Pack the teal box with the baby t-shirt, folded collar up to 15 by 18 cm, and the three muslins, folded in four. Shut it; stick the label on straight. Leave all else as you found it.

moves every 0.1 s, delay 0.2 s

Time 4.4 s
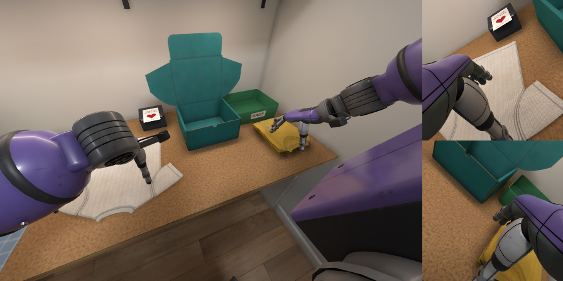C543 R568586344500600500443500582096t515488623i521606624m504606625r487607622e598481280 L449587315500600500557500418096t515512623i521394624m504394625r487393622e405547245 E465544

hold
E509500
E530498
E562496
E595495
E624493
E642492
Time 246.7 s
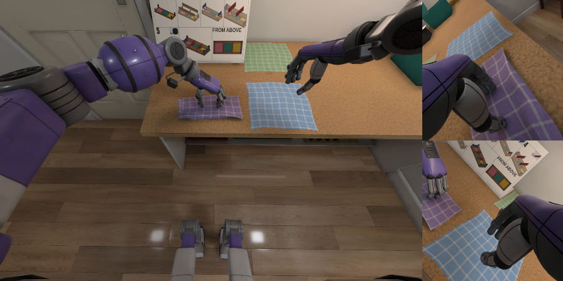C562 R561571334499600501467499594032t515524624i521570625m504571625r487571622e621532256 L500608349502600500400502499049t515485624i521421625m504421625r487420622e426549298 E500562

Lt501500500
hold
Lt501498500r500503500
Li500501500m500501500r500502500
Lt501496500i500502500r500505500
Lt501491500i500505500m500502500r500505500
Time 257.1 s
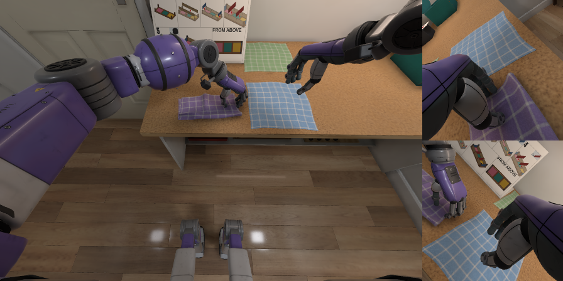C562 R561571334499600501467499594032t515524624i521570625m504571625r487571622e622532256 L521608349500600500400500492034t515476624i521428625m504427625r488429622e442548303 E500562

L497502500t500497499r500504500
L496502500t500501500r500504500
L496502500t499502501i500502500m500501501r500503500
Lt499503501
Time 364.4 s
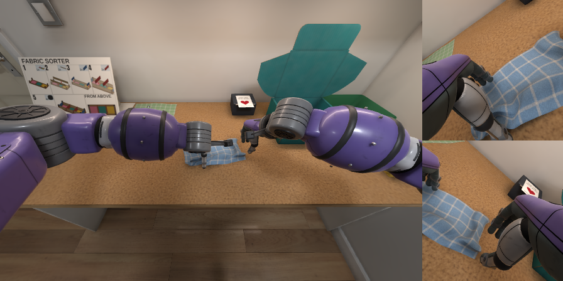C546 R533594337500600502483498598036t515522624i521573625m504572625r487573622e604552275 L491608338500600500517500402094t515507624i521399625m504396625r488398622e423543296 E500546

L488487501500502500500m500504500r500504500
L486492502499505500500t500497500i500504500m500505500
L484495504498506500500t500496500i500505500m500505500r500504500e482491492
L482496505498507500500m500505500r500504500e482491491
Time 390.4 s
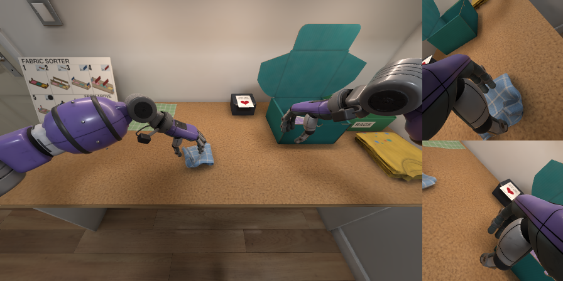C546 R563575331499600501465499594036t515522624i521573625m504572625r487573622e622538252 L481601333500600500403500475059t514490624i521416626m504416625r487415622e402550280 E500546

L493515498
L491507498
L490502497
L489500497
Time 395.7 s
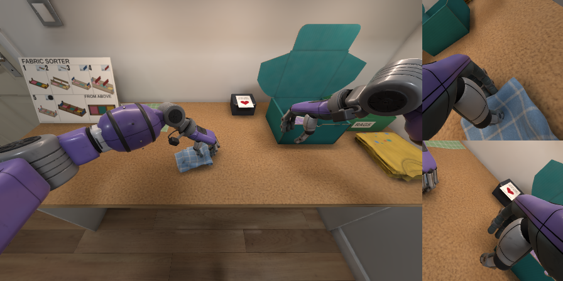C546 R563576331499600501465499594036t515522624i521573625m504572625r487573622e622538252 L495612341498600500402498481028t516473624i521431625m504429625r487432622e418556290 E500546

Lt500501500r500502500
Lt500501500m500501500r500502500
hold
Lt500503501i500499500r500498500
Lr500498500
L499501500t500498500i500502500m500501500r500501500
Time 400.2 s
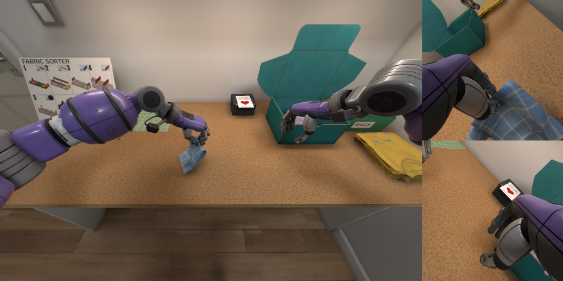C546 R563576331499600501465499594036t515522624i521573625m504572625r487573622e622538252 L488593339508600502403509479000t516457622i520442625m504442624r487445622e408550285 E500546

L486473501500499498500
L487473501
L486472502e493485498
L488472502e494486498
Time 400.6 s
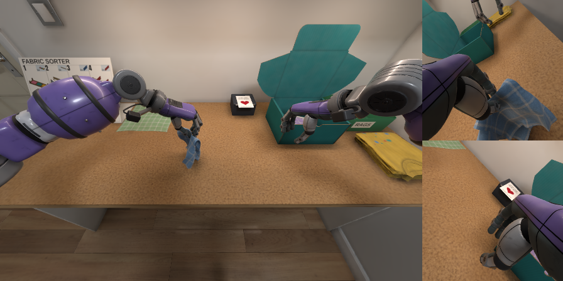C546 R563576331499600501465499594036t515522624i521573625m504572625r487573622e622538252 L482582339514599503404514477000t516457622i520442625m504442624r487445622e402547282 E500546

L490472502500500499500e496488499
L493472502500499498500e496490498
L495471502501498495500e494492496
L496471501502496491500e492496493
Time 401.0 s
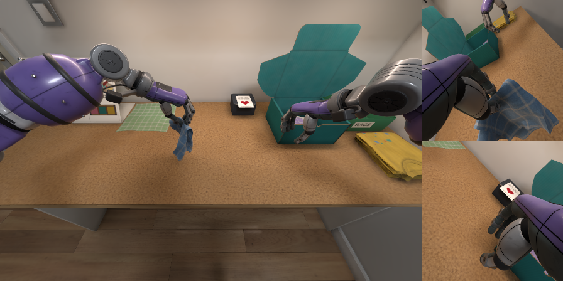C546 R563576331499600501465499594036t515522624i521573625m504572625r487573622e622538252 L477570340515599504404515477000t516457622i520442625m504442624r487445622e400542281 E500546

L496471501503495490500e490496491
L497472501503496490500
L498477501502497492500
L499484501501497494500
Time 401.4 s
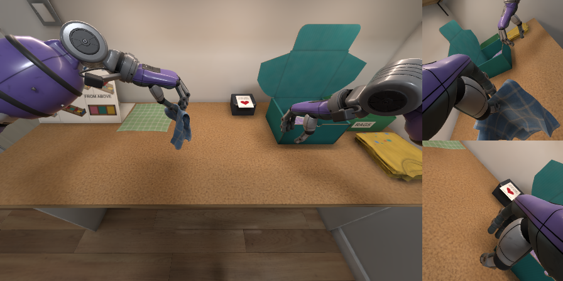C546 R563575331499600501465499594036t515522624i521573625m504572625r487573622e622537252 L476557341526596508408527473000t516457622i520442625m504442624r487445622e397539278 E500546

L499492500
L500498500
hold
hold
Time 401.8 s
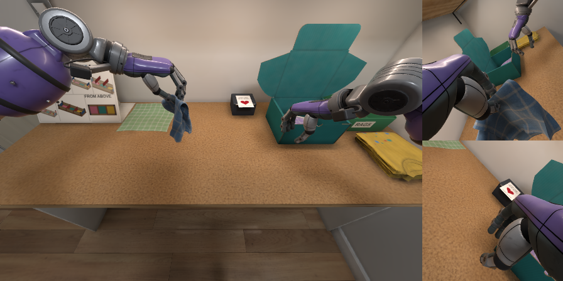C546 R563575331499600501465499594036t515522624i521573625m504572625r487573622e622537252 L476551341533594510411534470000t516457622i520442625m504442624r487445622e395538277 E500546

hold
L500500500501500500500
hold
hold
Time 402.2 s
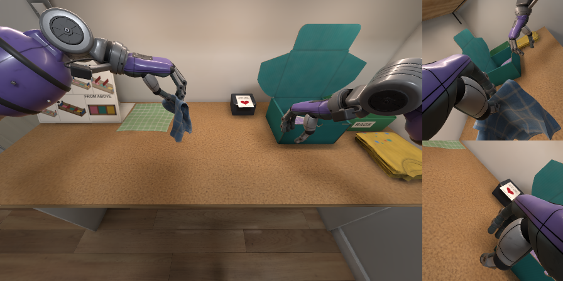C546 R563575331499600501465499594036t515522624i521573625m504572625r487573622e622538252 L476551341533594510411534470000t516457622i520442625m504442624r487445622e395538277 E500546

B502497498
B506492494
B510487490
B514482487
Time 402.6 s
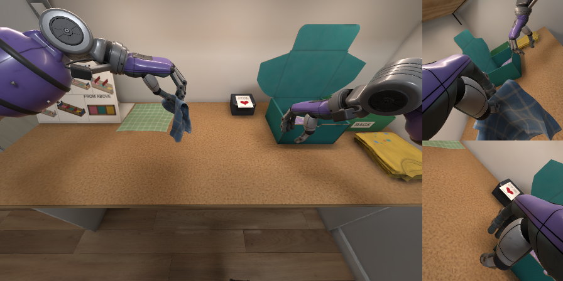C546 R563575331500600501465499594036t515522624i521573625m504572625r487573622e622538252 L476551341533594511411535471000t516457622i520442625m504442624r487445622e395538276 E500546

B517477484
B519473482
B521470479
B524467476
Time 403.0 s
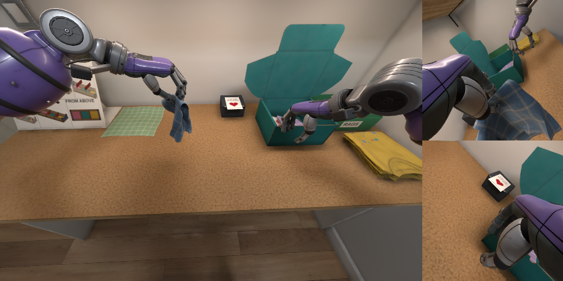C546 R563575331500600501465499594036t515522624i521573625m504572625r487573622e620538252 L476551341533594511411535471000t516457622i520442625m504442624r487445622e393538275 E500546

B526464474
B527463474
B527461473
B528461472
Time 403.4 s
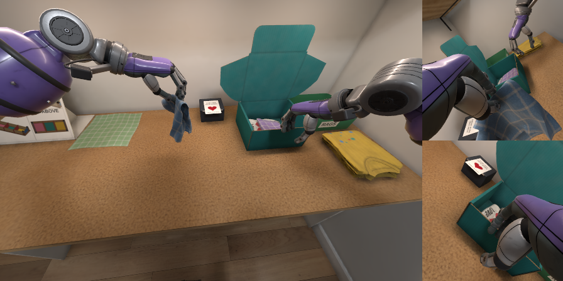C546 R563575331500600501465499594036t515522624i521573625m504572625r487573622e619537252 L476551341533594511411534471000t516457622i520442625m504442624r487445622e392538274 E500546

B528461472
B527462473
B525464475
B524466476
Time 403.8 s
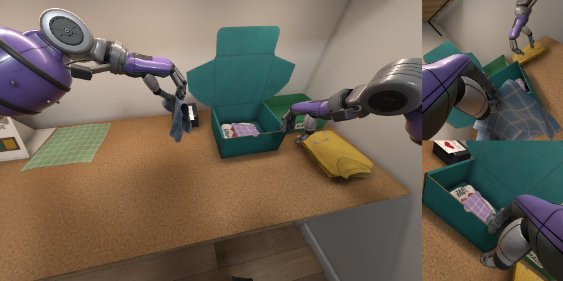C546 R563575331499600501465499594036t515522624i521573625m504572625r487573622e619537251 L476551341532594511411534470000t516457622i520442625m504442624r487445622e392538274 E500546

B522469478
B520472480
B517477483
B514481486
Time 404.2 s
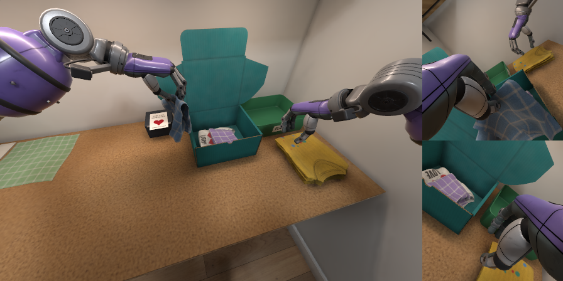C546 R563575331499600501465499594036t515522624i521573625m504572625r487573622e620537252 L476551341532594511411534470000t516457622i520442625m504442624r487445622e393538274 E500546

B511485489
B508490493
hold
hold
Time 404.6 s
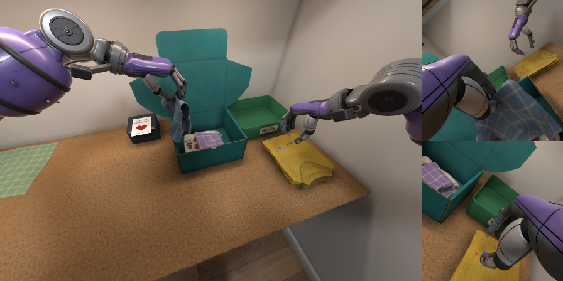C546 R563575331499600501465499594036t515522624i521573625m504572625r487573622e621537252 L476551341532594511411534470000t516457622i520442625m504442624r487445622e394538276 E500546

hold
hold
hold
hold
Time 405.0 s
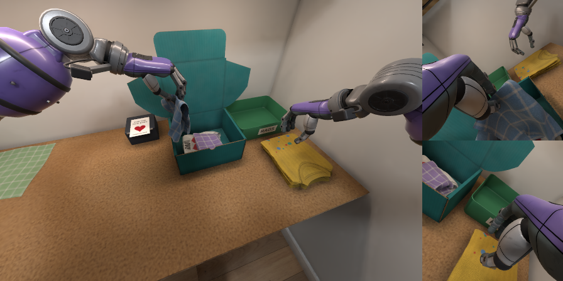C546 R563575331500600501465499594036t515522624i521573625m504572625r487573622e622538252 L476551341533594511411535470000t516457622i520442625m504442624r487445622e395538277 E500546

hold
hold
hold
hold
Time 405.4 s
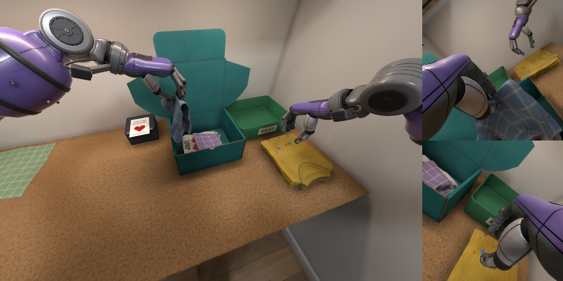C546 R563575331499600501465499594036t515522624i521573625m504572625r487573622e622538252 L476551341533594511411534470000t516457622i520442625m504442624r487445622e395538276 E500546

hold
hold
hold
hold
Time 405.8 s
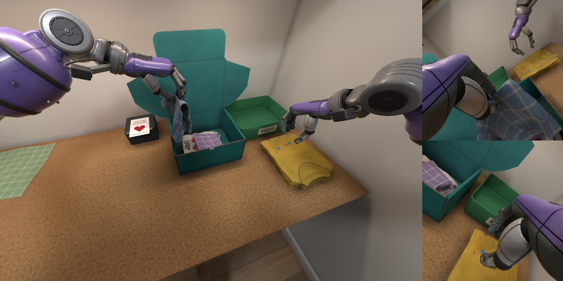C546 R563575331499600501465499594036t515522624i521573625m504572625r487573622e622538252 L476551341533594511411534470000t516457622i520442625m504442624r487445622e395538276 E500546

hold
hold
hold
hold
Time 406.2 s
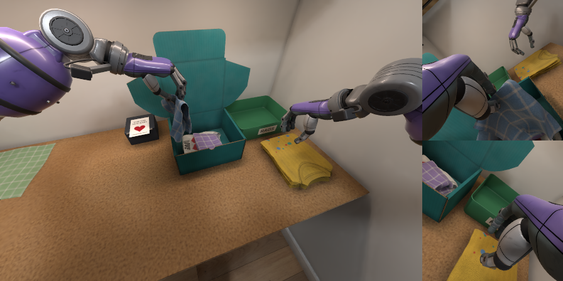C546 R563575331499600501465499594036t515522624i521573625m504572625r487573622e622538252 L476551341533594511411534470000t516457622i520442625m504442624r487445622e395538276 E500546

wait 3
L501505501500500501500
L502510503
L503515504499501502500
L503518505499501503500
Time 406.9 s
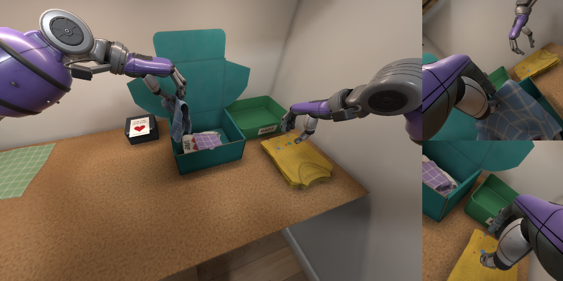C546 R563575331499600501465499594036t515522624i521573625m504572625r487573622e622537252 L476552341532594511411534470000t516457622i520442625m504442624r487445622e395539277 E500546

L504519504499500503500
L503519504499500503500
L502520503
L501521502499500502500
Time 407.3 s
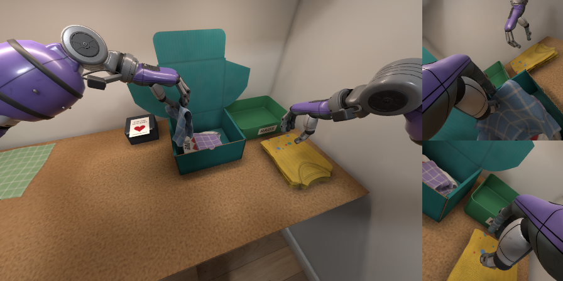C546 R563575331499600501465499594036t515522624i521573625m504572625r487573622e622537252 L477559343529595510409531471000t516457622i520442625m504442624r487445622e397541278 E500546

L501521501
L501521501
L501519502
L502517502e501504500
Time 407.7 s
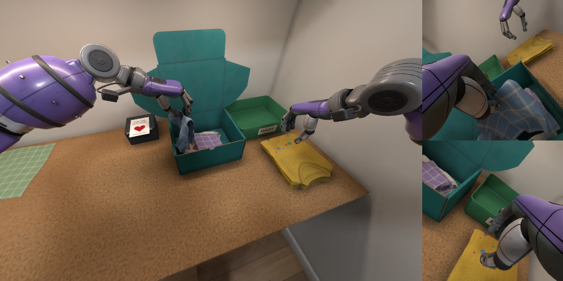C546 R563575331499600501465499594036t515522624i521573625m504572625r487573622e622538252 L478568344526596508409528471000t516457622i520442625m504442624r487445622e398544279 E500546

L507513503
L512511504
L517509505
L520509506
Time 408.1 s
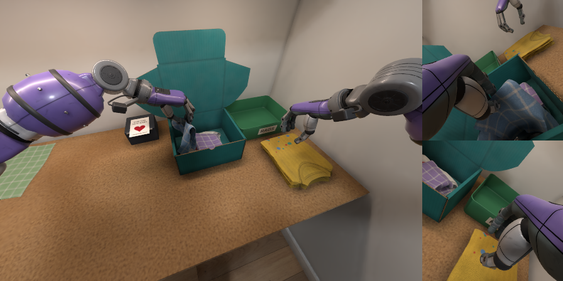C546 R563575331499600501465499594036t515522624i521573625m504572625r487573622e622537252 L479575345526596508409528470000t516457622i520442625m504442624r487445622e399546279 E500546

L519510506501500499500
L517511505
L515512505501500498500
L515511505501500498500
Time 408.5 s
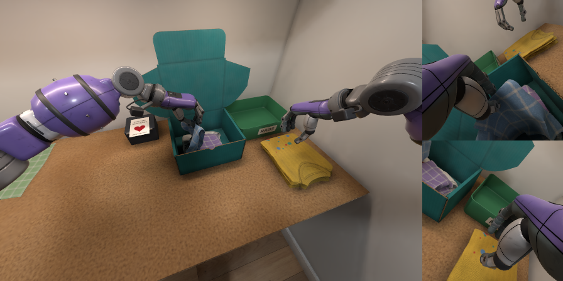C546 R563575331500600501465499594036t515522624i521573625m504572625r487573622e622537252 L487579347527596509409528471000t516457622i520442625m504442624r487445622e404549283 E500546

L516512504
L515511505500500499500
L516512505500500499500
L516511505
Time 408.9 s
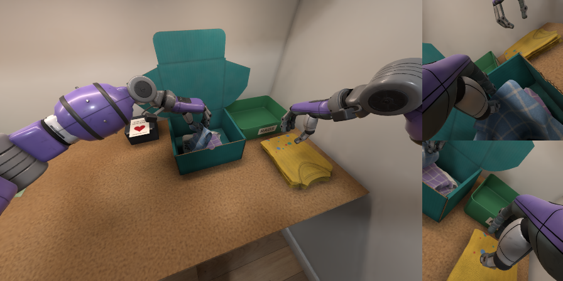C546 R563575331500600501465499594036t515522624i521573625m504572625r487573622e622537252 L493584349529595510409530471000t516457622i520442625m504442624r487445622e408552285 E500546

L516512505e512502507
L516511505
L516510505501500499500
L515510504501500498500
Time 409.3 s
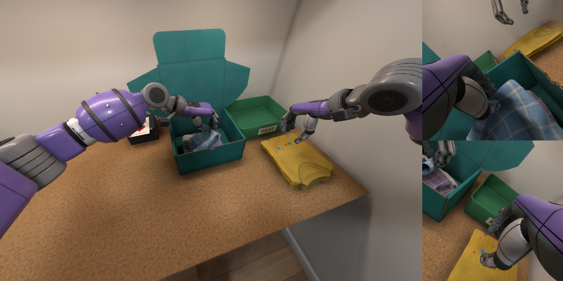C546 R563575331500600501465499594036t515522624i521573625m504572625r487573622e622537252 L500589351530595509409531471000t516457622i520442625m504442624r487445622e414554288 E500546

L512508504501500497500
L508506503
L504503501
hold
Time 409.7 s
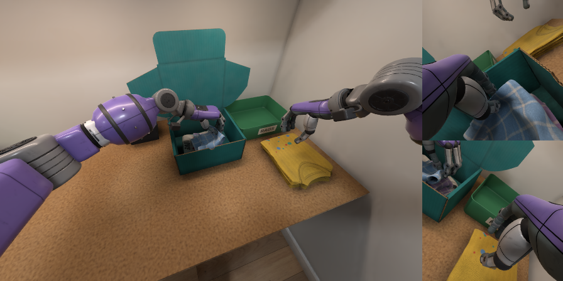C546 R563575331500600501465499594036t515522624i521573625m504572625r487573622e622537252 L506593353532594510410534472000t516457622i520442625m504442624r487445622e419557290 E500546

hold
L501503500500500501500
L501507501
L502508501499500502500
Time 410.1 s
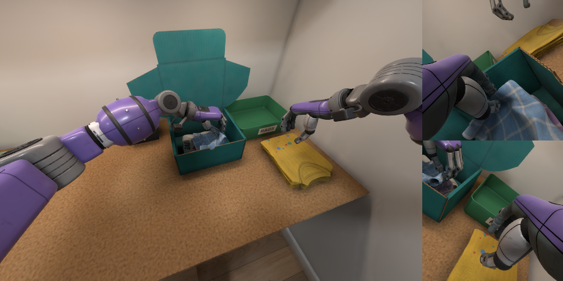C546 R563575331499600501465499594036t515522624i521573625m504572625r487573622e622537252 L507594353533594510410534472000t516457622i520442625m504442624r487445622e420558290 E500546

L502508500499500502500
L502504500t500496499i500505499m501501500r500499500
L501501501t499504501i501500500m500498501r500495500
L501499501t499512502i501495500m500495501r501491500
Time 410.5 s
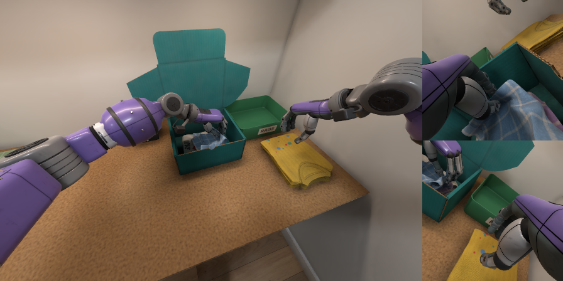C546 R563575331499600501465499594036t515522624i521573625m504572625r487573622e622537252 L508597354530595510409532471000t516457622i520442625m504442624r487445622e421558290 E500546

L502499501t499510502i500497500m500498501r501495500
Lt500512501i500492500m500494500r500492500
L502499500t500504500i500498500m500498500r500498500
L503499501t500507500i500493500m500493500r500493500
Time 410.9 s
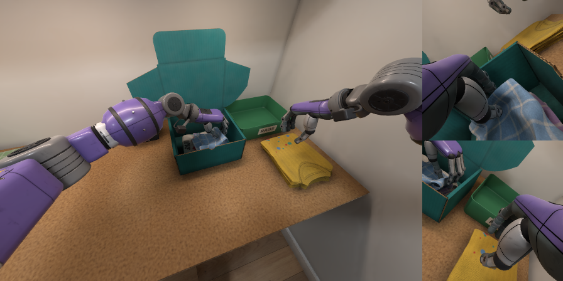C546 R563575331499600501465499594036t515522624i521573625m504572625r487573622e622537252 L509597354530595510410532471014t515467624i521439625m504438625r488438622e422558291 E500546

L503499501t500506500i500494500m500494500r500494500
hold
L501498500t500501500i500499500m500499500r500499500
L500490500t500504500i500497500m500497500r500497500
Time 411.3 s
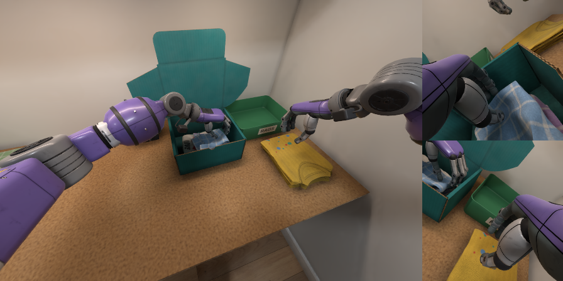C546 R563575331499600501465499594036t515522624i521573625m504572625r487573622e622537252 L510597354530595510410532471029t515475624i521431625m504431625r488430622e423558291 E500546

L499481499500500501500t500502500
L496472497499498504500t500506500i500494500m500494500r500494500
L494467493498496507500t500502500i500498500m500498500r500498500e490471505
L490466488497495508500t500507500i500494500m500494500r500494500e487468503
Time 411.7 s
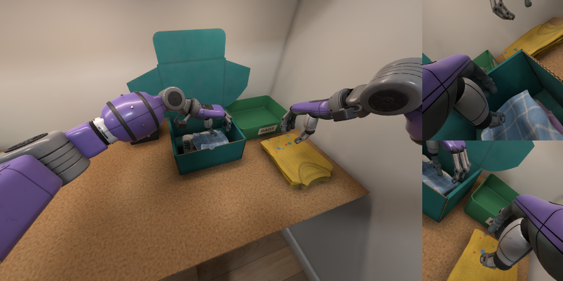C546 R563575331499600501465499594036t515522624i521573625m504572625r487573622e622537252 L510591354529595509409530471035t515478624i521428625m504428625r488427622e422556292 E500546

L486468484496494509500
L484473480496492508500
L484477477497489506500
L483481473497487504500
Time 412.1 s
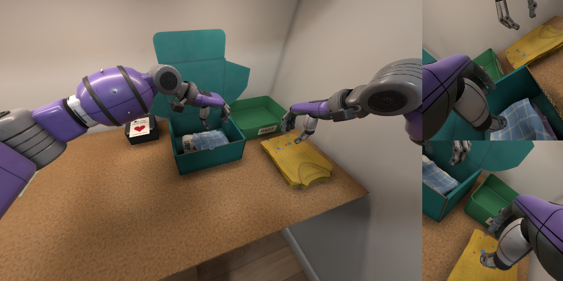C546 R563575331499600501465499594036t515522624i521573625m504572625r487573622e622538252 L504578349517598507409518462048t515485624i521422625m504421625r487421622e417545293 E500546

L482484472497487504500
L485489476498489503500
L490493482498492502500
L495498490
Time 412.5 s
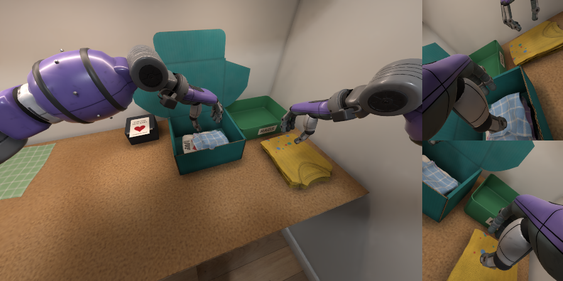C546 R563575331499600501465499594036t515522624i521573625m504572625r487573622e622538252 L497570337509599506416511446050t515486624i521421625m504421625r487420622e408537288 E500546

hold
L500500500
hold
hold
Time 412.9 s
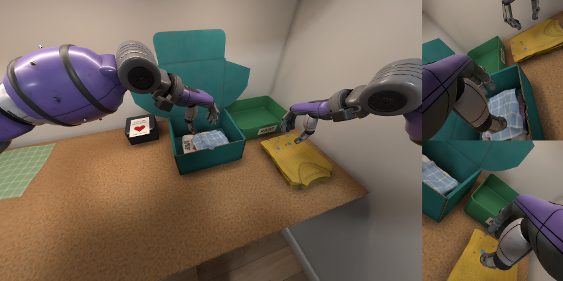C546 R563575331499600501465499594036t515522624i521573625m504572625r487573622e622538252 L495569334508600505419509442050t515486624i521421625m504421625r487420622e405536286 E500546

B499501500
B499503501
B498506502
B497509503
B497511503
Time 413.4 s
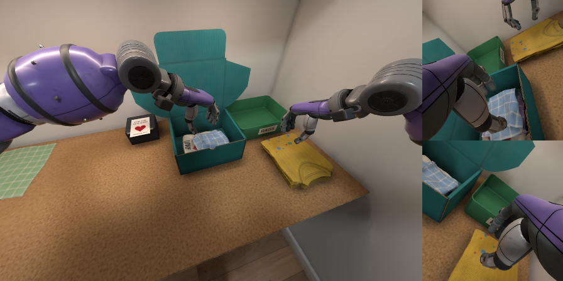C546 R563575331499600501465498594036t515522624i521573625m504572625r487573622e622538252 L495569334507600505419509442050t515486624i521421625m504421625r487420622e405536286 E500546

B496513503
B495515504
B494518505
B493520506
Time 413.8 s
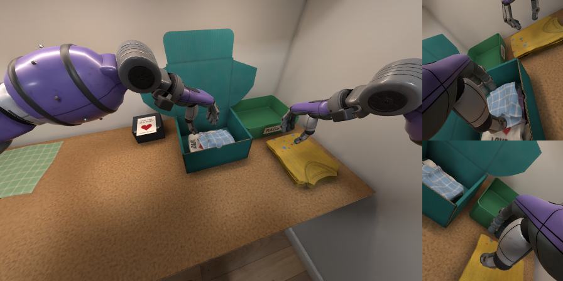C546 R563575331499600501465499594036t515522624i521573625m504572625r487573622e622538252 L495569334508600505419509442050t515486624i521421625m504421625r487420622e406535286 E500546

B493522507
B492524507
B492526507
B491528508
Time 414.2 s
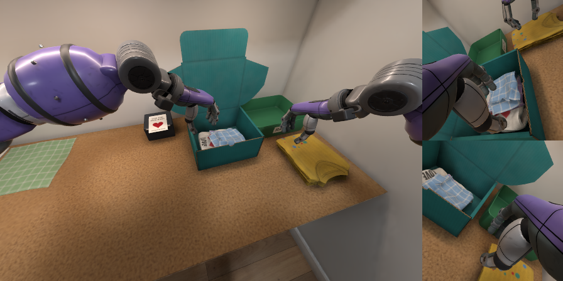C546 R563575331499600501465499594036t515522624i521573625m504572625r487573622e623538252 L495569334508600505419509442050t515486624i521421625m504421625r487420622e406535287 E500546

B490530509
B490531509
B489533509
B489534509
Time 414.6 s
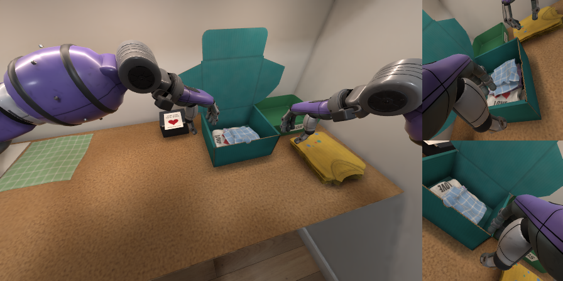C546 R563575331499600501465499594036t515522624i521573625m504572625r487573622e624538252 L495569334508600505419509442050t515486624i521421625m504421625r487420622e407536287 E500546

B488535510
B488537511
B487538511
B487539511
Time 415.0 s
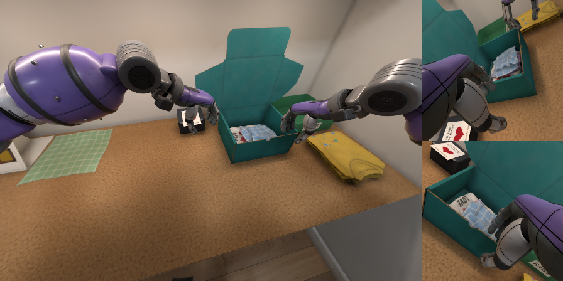C546 R563575331499600501465499594036t515522624i521573625m504572625r487573622e624538252 L495569334508600505419509442050t515486624i521421625m504421625r487420622e407535287 E500546

B487539511
B487540512
B487541512
B486541512
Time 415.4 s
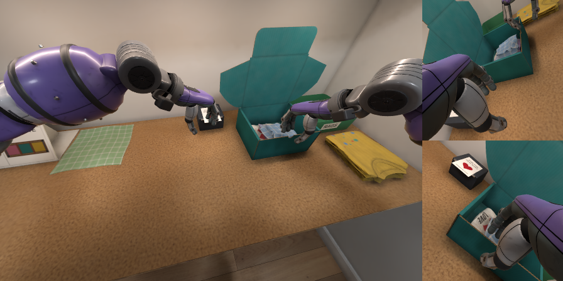C546 R563575331499600501465499594036t515522624i521573625m504572625r487573622e624538252 L495569334508600505419509442050t515486624i521421625m504421625r487420622e407536287 E500546

B486541512
B486541512
B486542512
B487541511
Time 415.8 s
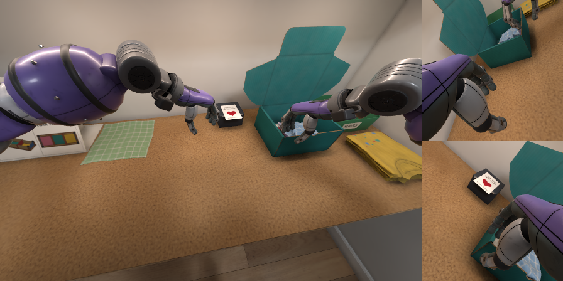C546 R563575331499600501465499594036t515522624i521573625m504572625r487573622e624538252 L495569334508600505419509442050t515486624i521421625m504421625r487420622e407536287 E500546

B487540511
B487539511
B486540512
B487538511
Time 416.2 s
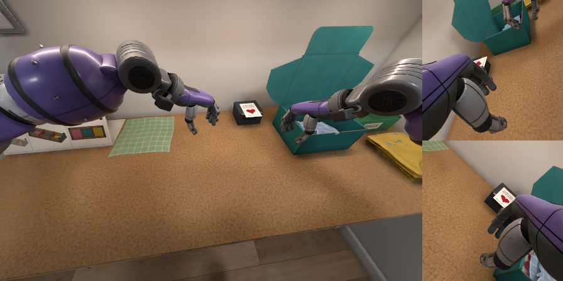C546 R563576331499600501465499594036t515522624i521573625m504572625r487573622e624538252 L495569334508600505419509442050t515486624i521421625m504421625r487420622e407535287 E500546

B488538511
B488537510
B488535510
B489534510
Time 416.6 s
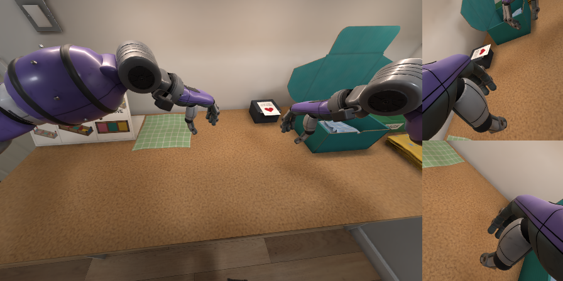C546 R563575331500600501465499594036t515522624i521573625m504572625r487573622e624538252 L495569334508600505419509442050t515486624i521421625m504421625r487420622e407536287 E500546

B489532510
B490531509
B490530508
B491528508
